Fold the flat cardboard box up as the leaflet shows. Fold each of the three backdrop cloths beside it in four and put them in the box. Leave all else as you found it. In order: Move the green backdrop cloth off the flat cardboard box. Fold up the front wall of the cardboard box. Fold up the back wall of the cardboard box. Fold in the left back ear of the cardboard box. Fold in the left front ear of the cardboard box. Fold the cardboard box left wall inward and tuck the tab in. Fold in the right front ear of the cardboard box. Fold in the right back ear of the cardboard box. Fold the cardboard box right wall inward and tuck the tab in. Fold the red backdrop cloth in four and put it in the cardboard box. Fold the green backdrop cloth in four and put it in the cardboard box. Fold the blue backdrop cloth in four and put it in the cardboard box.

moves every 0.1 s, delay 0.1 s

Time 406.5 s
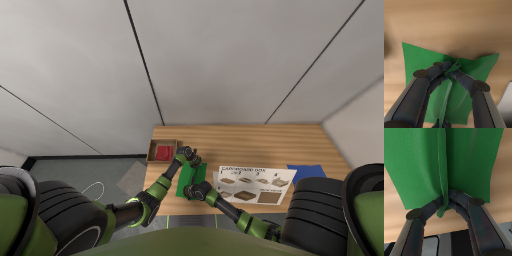C556 R497737276500600500599500486000t500490646i512503647m488504647e578651224 L504737324499600500599501486000t500510646i512499647m488498647e450655253

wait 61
R501497498 L499497499500500500500
R501490499 L499490499
R501480499 L499479499
R500470499500501500500 L500469500501501499500
R500465498 L500463499
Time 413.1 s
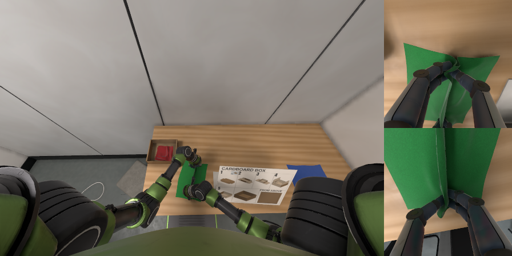C556 R498733276501600500599499486000t500490646i512503647m488504647e579650222 L504733323499600499599501486000t500510646i512499647m488498647e449655251

R500462498500500500500 L499461500501500499500
R501462498500497499500 L497461500500497499500
R503463499500494498500 L493462500500494498500
R506464498499489497500 L489463501500490497500
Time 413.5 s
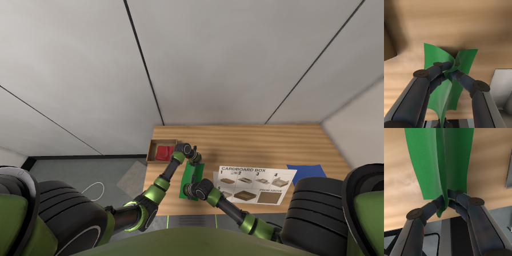C556 R498721276501600500599499486000t500490646i512503647m488504647e581650221 L504721323500600500599500486000t500510646i512499647m488498647e448656248

R509467498499485496500 L484466500500487496500
R511475498499482495500 L481474500500484496500
R512483498500480494500 L479482499500482495500
R512490500500480494500 L478489498500481495500
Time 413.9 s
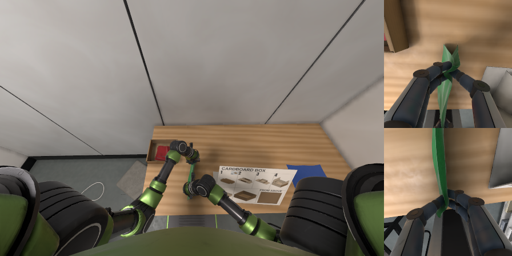C556 R501711276505600500600495503000t500490646i512503647m488504647e580650220 L499711323505600500600495500000t500510646i512499647m488498647e445656243

R512495501501479493500 L478494497501481495500
R512497502501479493500 L479496495501481496500
R513498502501479493500 L480498494501481496500
R512498503502479493500 L480498493502481496500
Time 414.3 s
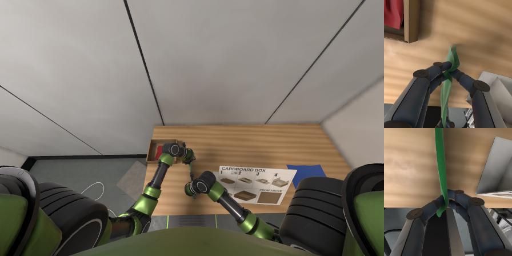C556 R505710276512599503596488525000t500491646i512503647m488504647e578650220 L492709322510599502597490521000t500510646i512499647m488498647e442656234

R512498504502479493500 L480499492502481497500
R512499505503480493500 L480498491502481497500
R512499506503480493500 L481498491502482497500
R511499507503479494500 L481499490502482497500
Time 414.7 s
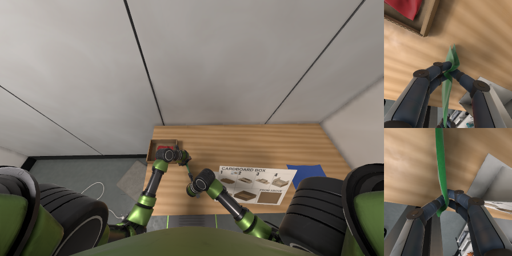C556 R509709278518598509586480546000t500491646i512503647m488504647e576651221 L486709320513599506590486541000t500510646i512499647m488498647e440654225

R510499508503479494500 L481499489502482498500
R509500509504479495500 L481500488502481498500
R508500509504479495500 L482500487502481498500
R506500511503479496500 L481500487502481498500
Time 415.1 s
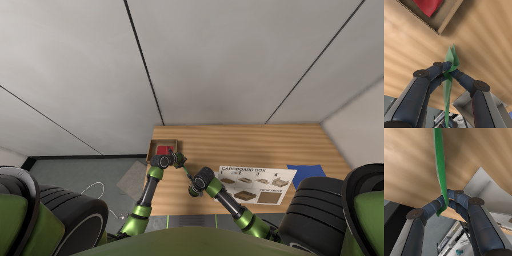C556 R512709281521596518572473564000t500491646i512503647m488504647e575652222 L480709317514598511579482558000t500510646i512499647m488498647e439652215

R504500514503478497500 L480500489502481498500
R502501519503478497500 L479500492502481499500
R499501525503478498500 L478501496502481499500
R496501530503479498500 L477501501502481499500
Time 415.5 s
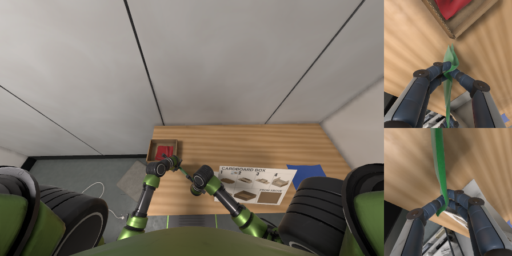C556 R514709287519595526554468578000t500491646i512503647m488504647e572653225 L474709314514598515565479573000t500510646i512499647m488498647e438649207

R493501533503480498500 L476501504502482499500
R492502535502481498500 L477501507502483499500
R490502535502482499500 L478502508501484500500
R489502536502483499500 L479502509501485500500
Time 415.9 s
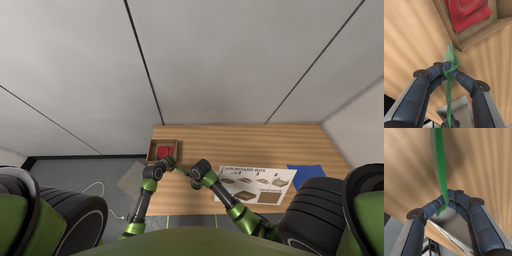C556 R512710296514594532537465586000t500491646i512503647m488504647e567654229 L467709315512597519551477583000t500510646i512499647m488498647e439648205

R489502534502484499500 L480502509501486500500
R490501530502487499500 L483501508501488500500
R492501523501490500500 L487501506501491500500
R495500515501494500500 L492500503501494500500
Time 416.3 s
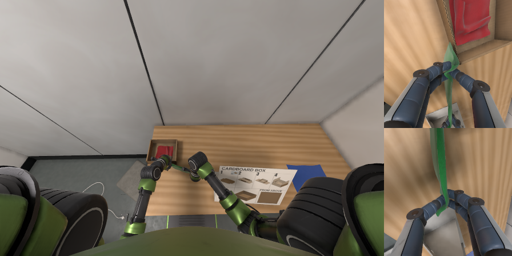C556 R508710308508593536519463591000t500491646i512503647m488504647e559656237 L461710318509597522536476590000t500510646i512499647m488498647e441648205

L496500501
hold
hold
hold
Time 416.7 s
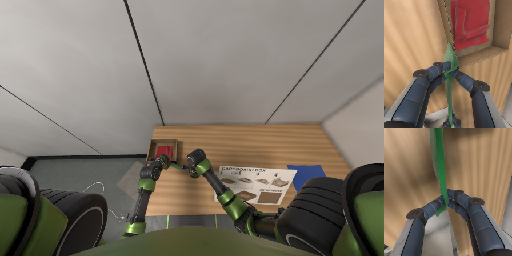C556 R506710311507593536515463592000t500491646i512503647m488503647e558656238 L459710319508597523532475591000t500510646i512499647m488498647e442648205

R501500499500500500500
R501501498 L500501498
R501504495 L499503495
R500507492 L499507491
R499511487 L498511487
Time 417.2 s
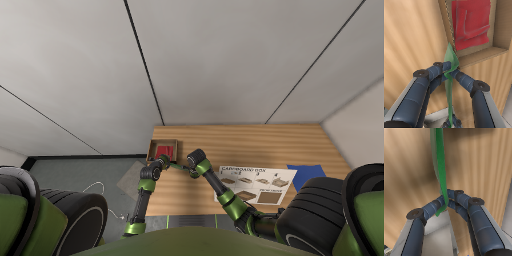C556 R506711310507593536515463592000t500491646i512503647m488503647e558656238 L459711318508597523532475591000t500510646i512499647m488498647e442648204

R498514484 L498514485
R498515482 L497515483
R498516482 L497516483
R498516482 L497516482
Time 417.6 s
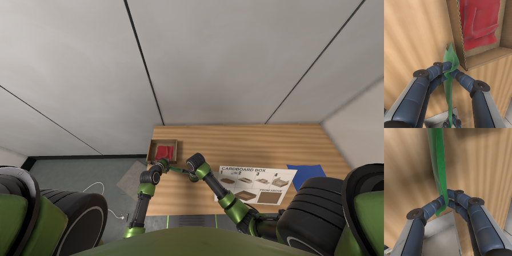C556 R505716305507593536515463592000t500491646i512503647m488503647e560656236 L458716313508597523532475591000t500510646i512499647m488498647e442646200

R499516482 L498516483
R499516482 L497516482
R498516482 L497515483
R498516482 L497516482
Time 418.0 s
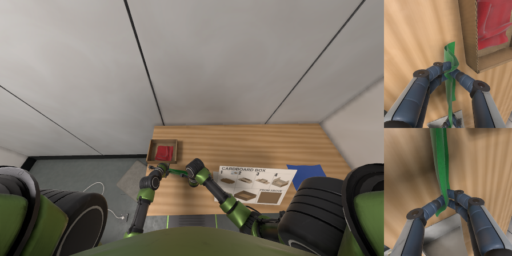C556 R505721300507593537515463592000t500491646i512503647m488503647e563655234 L457721308508597523532475591000t500510646i512499647m488498647e442645197

R498516482 L497516482
R499516482 L497516482
R498516482 L497516483
R498516482 L497516482
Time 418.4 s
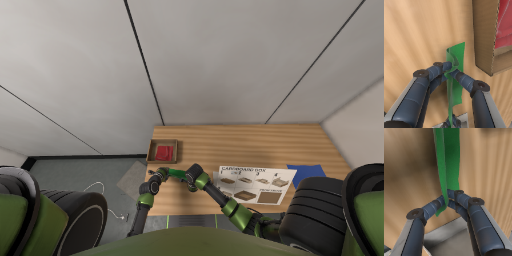C556 R504726295507593537515463592000t500491646i512503647m488503647e565655233 L456726302508597523532475591000t500510646i512499647m488498647e443643194

R499516482 L497516482
R499516482 L497516482
R499515482 L497515483
R498516482 L497515483
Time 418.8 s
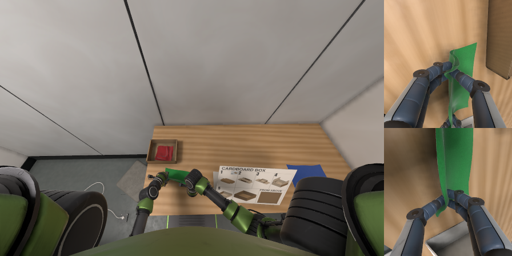C556 R503731289507593537515463592000t500491646i512503647m488503647e567655232 L455731297508597523532475591000t500510646i512499647m488498647e444642191

R499514483 L497514484
R499512486 L497512486
R500509490 L498509490
hold
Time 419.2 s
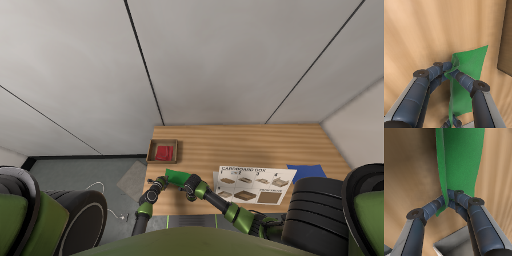C556 R502735285507593537515463592000t500491646i512503647m488503647e569654232 L454735292508597523532475591000t500510646i512499647m488498647e446640190

hold
R501501498
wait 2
Rt500522488i500484492m500484491 Lt500478489i500515492m500516491
Rt500511493i500495496m500494495 Lt500489494i500504496m500505495
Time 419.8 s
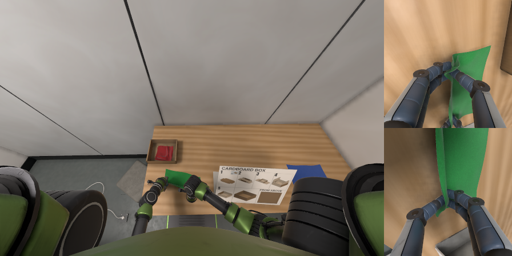C556 R502736284506593537515463592000t500491646i512503647m488503647e569654232 L454736292508597523532475591000t500510646i512499647m488498647e446640190

Rt500498498i500508499m500507498 Lt500502498i500490499m500492498
Rt500493500i500512500m500511500 Lt500506499i500486500m500487499
Rt500492501i500513501m500512501 Lt500508501i500486501m500487501
Ri500508501m500508501 Li500491501m500491501
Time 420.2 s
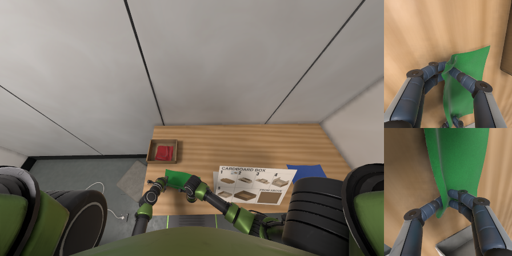C556 R502736284507593536515463592006t500488645i512510646m488510646e569654232 L454736292508597523532475591006t500512644i512490646m488490646e446640190

Rt500498500i500503500m500503500 Lt500502501i500497501m500497501
hold
R500500497 L500500497i500501500
R499500492 L500499493
R498500488 L499499488
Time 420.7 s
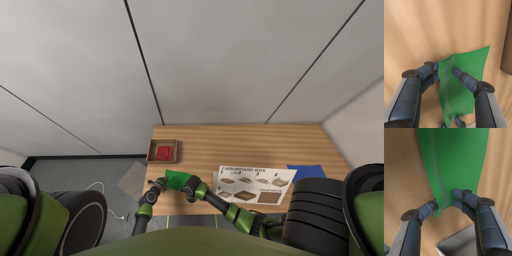C556 R502736283507593536515463592014t500484645i512515646m488515646e570654232 L454736292508597523532475591015t500516646i512485647m488485647e446640189

R497499485 L499499485
R497499484 L498500484
R497499484 L498500484
R498500484 L498500484
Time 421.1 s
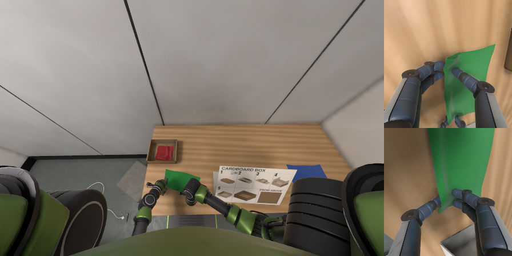C556 R501736279507593537515463592014t500484645i512515646m488515646e572654233 L454735287508597523532475591014t500516646i512485647m488485647e449638186

R498500484 L498500484
R498500486 L498500487
hold
hold
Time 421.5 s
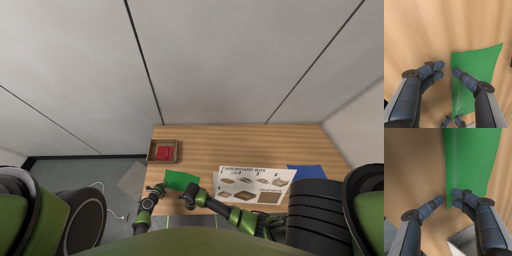C556 R501736274507593537515463592014t500484645i512515646m488515646e574654233 L453736282508597523532475591014t500516646i512485647m488485647e454636184

R500500499
L500500500
hold
hold
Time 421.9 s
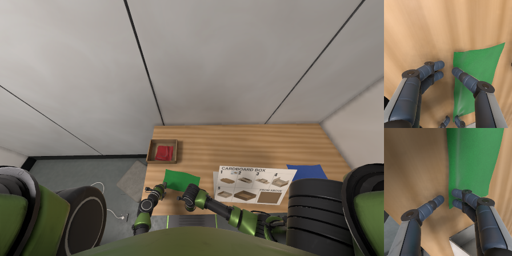C556 R500736273507593536515463592014t500484645i512515646m488515646e574654233 L453736282508597523532475591014t500516646i512485647m488485647e454635184

R500497498t500495500i500504500m500505500 L500497498499500501500t500504500i500497500m500497500
R499493496498501501500t500487500i500513500m500513500 L499493497498501501500t500512500i500488500m500488500
R499487493496503501500t500479500i500521500m500521500 L500487497497503501500t500520500i500480500m500480500
R498483492495504501500t500481500i500519500m500518500 L500483499496504501500t500519500i500480500m500480500
